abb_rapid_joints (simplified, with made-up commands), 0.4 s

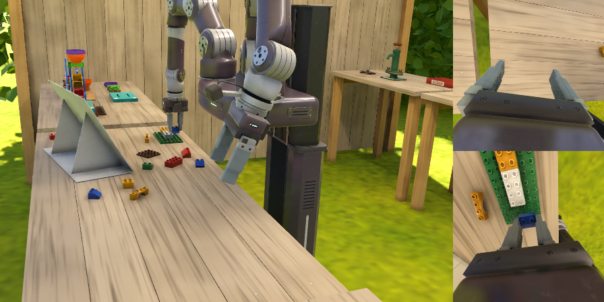R joints 77 44 28 104 60 -2 132, 129 -524 63, -1 -8 -100, -100 -1 1, 30. L joints 71 20 22 107 40 38 72, 261 495 244, 37 -13 -92, -10 -99 10, 94. Torso joints 758. Base. Camera 546 1332 543, -31 -90 -29, -95 32 3
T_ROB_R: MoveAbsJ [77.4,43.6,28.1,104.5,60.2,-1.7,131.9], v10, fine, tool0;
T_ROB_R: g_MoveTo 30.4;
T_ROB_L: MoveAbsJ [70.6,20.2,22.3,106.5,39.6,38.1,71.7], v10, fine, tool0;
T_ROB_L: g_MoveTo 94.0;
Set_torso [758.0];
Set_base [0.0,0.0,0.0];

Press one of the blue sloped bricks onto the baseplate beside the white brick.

T_ROB_R: MoveAbsJ [75.6,46.4,25.7,103.7,61.8,-1.5,132.7], v40, fine, tool0;
T_ROB_R: g_MoveTo 20.4;
